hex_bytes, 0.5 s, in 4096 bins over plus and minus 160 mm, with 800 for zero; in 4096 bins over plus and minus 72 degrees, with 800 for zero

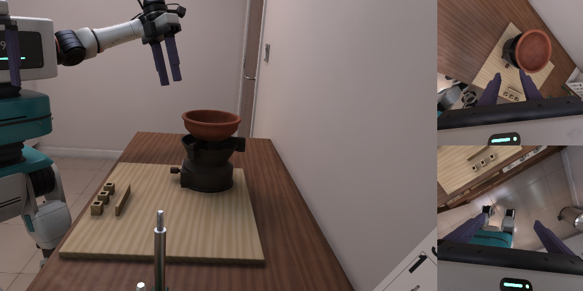R -488 138 707, 0 100 0, -56 0 -83, 128. L -128 143 974, 27 93 -25, 67 -36 -64, 48. Base. Camera 436, 2 32 95, 100 -7 0

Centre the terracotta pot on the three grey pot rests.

8008008008008008000007E17E47D38008008009FA800800800
